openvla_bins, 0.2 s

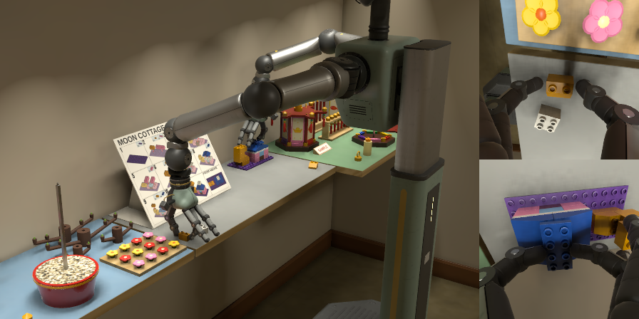R 64 -73 2545, -9 97 21, -58 12 -80, 25, tips 0 -23 129, 23 78 145, 0 19 132, -23 78 145. L -165 218 1860, 5 96 28, -83 -12 54, 38, tips 0 29 145, 23 -101 131, 0 -27 146, -23 -102 129. Base. Camera 1603, 0 -95 -32

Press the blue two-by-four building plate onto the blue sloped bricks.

128 129 128 128 128 128 20 128 128 128 128 128 128 128 128 128 128 128 128 128 129 128 128 128 128 77 128 128 128 128 128 128 128 128 128 128 128 128 128 128 128
